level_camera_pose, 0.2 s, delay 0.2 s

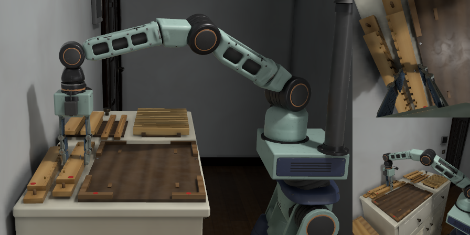R -271 448 1299, 0 100 0, 100 0 2, 44. Base. Camera 480, 0 25 97, 100 -1 0
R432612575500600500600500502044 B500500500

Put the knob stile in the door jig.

R438599575500600500600500502032
